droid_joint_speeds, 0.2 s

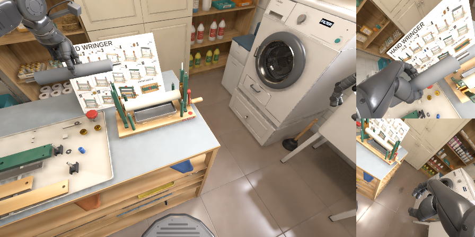R joints 74 101 -50 122 103 -72 4, 331 -400 1163, -1 0 -100, 94 34 -1, 33, tips 15 23 125, 23 71 126, 6 71 126, -10 40 66, -22 39 59. L joints 105 49 -97 72 83 -82 43, 570 366 1110, -26 -9 -96, -90 -34 27, 37, tips 15 -21 124, 24 -73 125, 6 -74 125, -10 -42 56, -22 -42 51. Torso joints 351. Base. Head 0 50. Camera 73 0 1438, 63 0 -77, 0 -100 0

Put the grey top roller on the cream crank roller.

[0.00, 0.00, 0.00, 0.00, 0.00, 0.00, 0.00, 0.66, 0.000, 0.000, 0.000, 0.000, 0.000, 0.000, 0.000, 0.000, 0.000, 0.000, 0.000, 0.000, 0.000, 0.000, 0.000, 0.03, -0.47, 0.08, -0.08, -0.01, -0.16, 0.37, 0.77, 0.000, 0.000, 0.000, 0.000, 0.000, 0.000, 0.000, 0.000, 0.000, 0.000, 0.000, 0.000, 0.000, 0.000, 0.000, 0.000, 0.000, 0.000, 0.00, 0.00, 0.00]
